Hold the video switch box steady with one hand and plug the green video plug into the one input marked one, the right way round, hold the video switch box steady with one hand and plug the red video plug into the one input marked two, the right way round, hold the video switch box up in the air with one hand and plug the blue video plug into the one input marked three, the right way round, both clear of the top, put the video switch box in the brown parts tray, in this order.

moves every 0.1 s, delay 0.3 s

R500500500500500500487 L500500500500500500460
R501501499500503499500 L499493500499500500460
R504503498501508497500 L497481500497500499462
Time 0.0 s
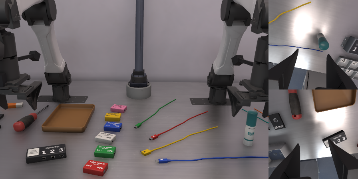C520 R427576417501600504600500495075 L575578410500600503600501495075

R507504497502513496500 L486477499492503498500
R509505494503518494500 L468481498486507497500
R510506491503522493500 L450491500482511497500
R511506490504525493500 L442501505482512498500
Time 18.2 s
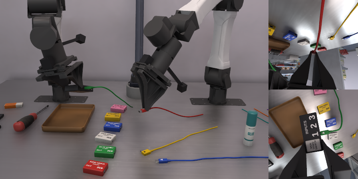C520 R458569442523597508594480471043 L507578427446574461543485411010

L465476529490534493500
L461481529490533494500
L459493524492526496500
L460506517494518498500
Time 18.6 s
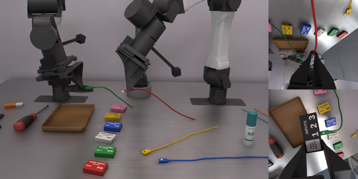C520 R458569442523597508594480471043 L495567437441577477499471404010

L469514509
L479515504
L488509501
hold
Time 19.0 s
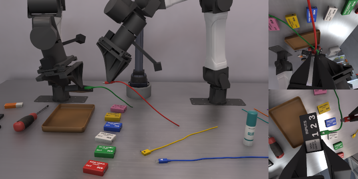C520 R458569441523597508594480471043 L480565445439579488469463413010

hold
hold
hold
hold
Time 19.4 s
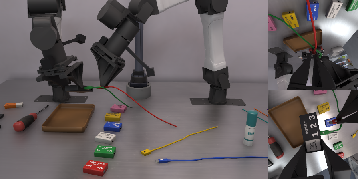C520 R458569442523597508594480471043 L477568445439578489467463413010

L490500502
L482500504499501501500
L481501504
L486501503
L490500501
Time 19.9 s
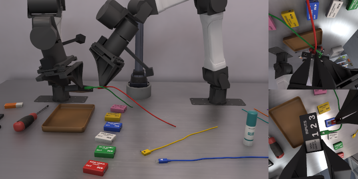C520 R458569442523597508594480471043 L475568445439578489467462413010

L492500501
hold
hold
hold
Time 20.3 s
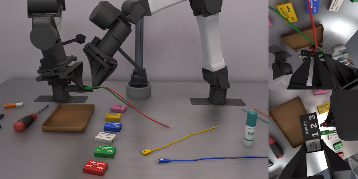C520 R458569441523597508594480471043 L470569446438578489467462414010

R508498497499502496500 L489496504500502504500
R514496493498503492500 L482494509501504507500
R515495485495504491500 L483498517504506506500
R517494479492504491500 L485503524506508504500
R517494477491504491500 L486504526507508504500
R519493477491504489500 L482500526506509506500
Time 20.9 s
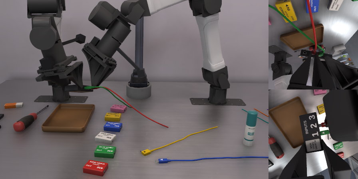C520 R458569441524597508593479471043 L470569447438578489467462414010

R535486477491505481500 L462485528504512515500
R554476474491506471500 L438467534503517526500
R575459466489508458500 L415447552504526538500
R593443460487508446500 L396429570505534547500
R595440459487508444500 L395426573505535549500
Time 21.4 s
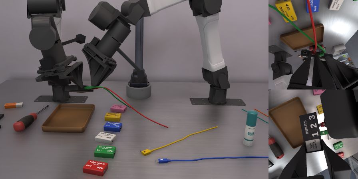C520 R459569441525596508593478471043 L469569447437577490467461414010

R594440459 L396426573
R594440459 L397426573504536548500
R590443461487508448500 L401429569504534546500
R569460468489507461500 L422448550503525536500
R543479477493506477500 L448470529502515522500
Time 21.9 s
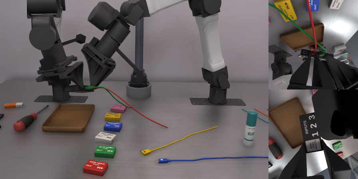C520 R460569441528596508592476470043 L467569448436576490467461414010

R514492492498502493500 L479488511500505508500
R491501504501499505500 L506501497499497497500
R492501502500499504500 L506501494
R499500497498500501500 L500498497500498500500
